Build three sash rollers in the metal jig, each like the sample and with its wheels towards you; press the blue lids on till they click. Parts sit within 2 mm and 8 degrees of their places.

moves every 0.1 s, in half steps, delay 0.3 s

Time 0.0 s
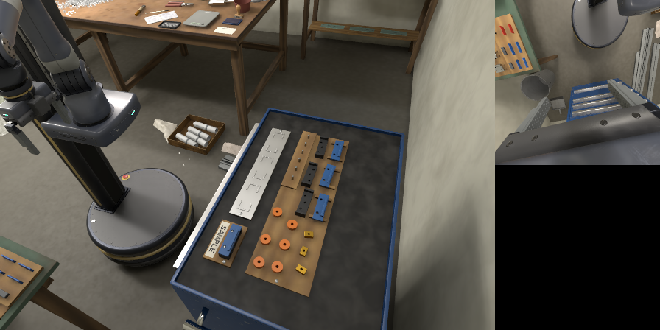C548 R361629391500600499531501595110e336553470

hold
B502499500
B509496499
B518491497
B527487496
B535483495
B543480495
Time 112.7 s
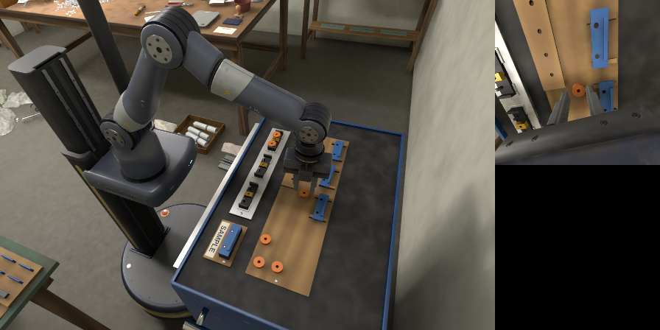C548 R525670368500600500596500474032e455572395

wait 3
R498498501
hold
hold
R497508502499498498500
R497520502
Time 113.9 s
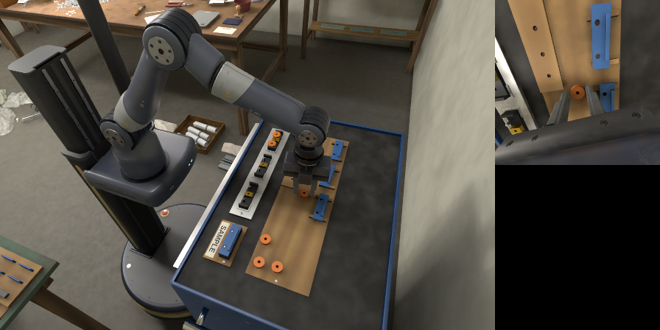C548 R525673368501600499597499475032e455573395

hold
R498498501500500500482
hold
hold
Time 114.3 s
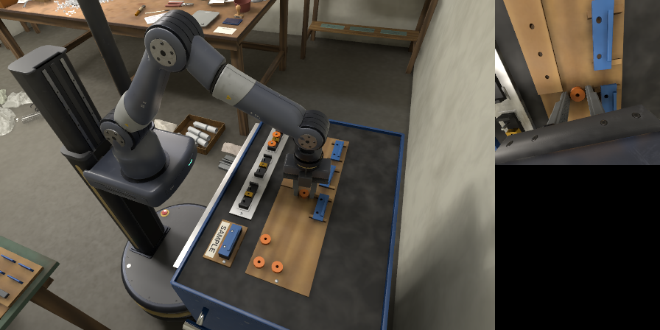C548 R525674368501600499597499474031e456573394

hold
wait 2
R497480499
R496462501
R490462509500502500500
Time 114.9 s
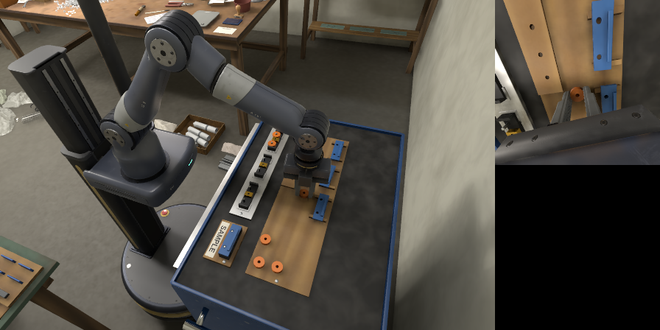C548 R525674368501600499597499474024e456573394

R478474525500504500500
R459484547500506500500
R442488568500508500500
R434494578501508502500
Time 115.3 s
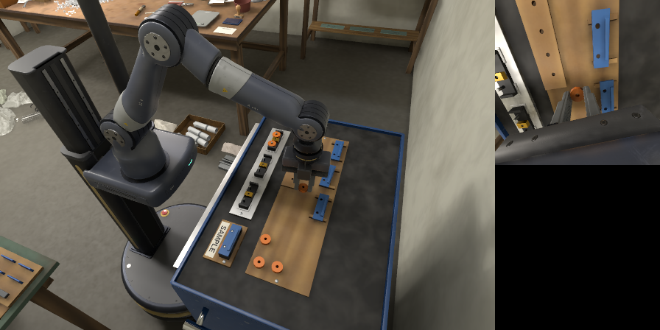C548 R523668370501600499596499473024e452569397

R430496583501510502500
R431498580500510500500
R437498574500510500500
R452500554
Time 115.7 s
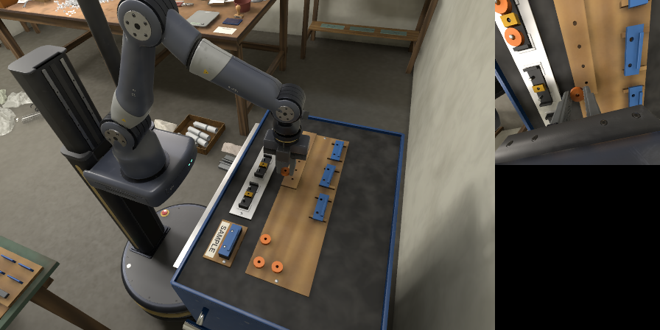C548 R510666387501600499594499467024e441561405

R470500535503504501500
R487500513
hold
hold
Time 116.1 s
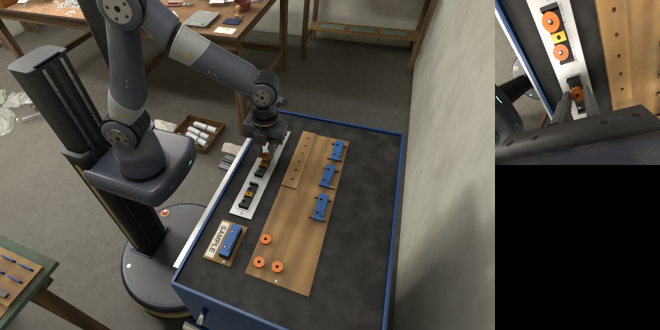C548 R500666399501600499592499462024e432557410

R499498498
hold
R500500500
R500506500
R499510498
R497510499
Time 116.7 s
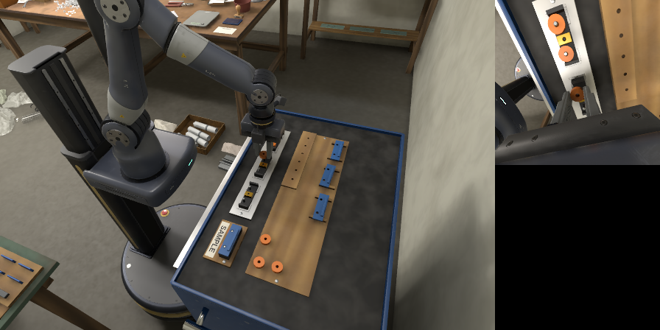C548 R499666400501600500592499462024e432557410

R497510499
R499510498
R499508498
R499508498
